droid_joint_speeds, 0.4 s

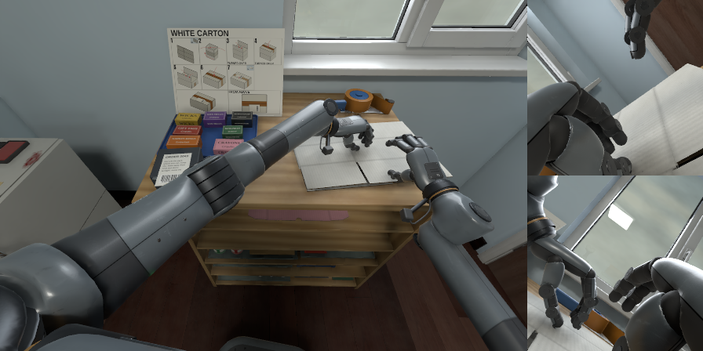R joints -4 42 -12 107 -27 -3 67, 621 -269 76, 77 22 -60, 58 16 80, 65, tips 17 7 124, 27 88 124, 6 88 125, -16 88 121. L joints 70 -1 -36 35 94 -35 -56, 719 -208 37, 22 -50 -84, -34 77 -55, 13, tips 17 -32 123, 25 -61 125, 6 -61 125, -14 -62 121. Torso joints 594. Base. Camera 126 13 497, 66 11 -74, 16 -99 0

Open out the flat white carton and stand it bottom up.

[0.03, -0.09, -0.01, -0.10, -0.02, 0.05, -0.06, 0.32, 0.000, 0.000, 0.000, 0.000, 0.000, 0.000, 0.000, 0.000, 0.000, 0.000, 0.000, 0.000, 0.01, -0.01, 0.00, -0.02, 0.00, 0.00, -0.01, 0.73, 0.000, -0.003, 0.002, 0.000, 0.000, 0.000, 0.000, 0.000, 0.000, 0.000, 0.000, 0.000, 0.000, 0.000, 0.000, 0.000]
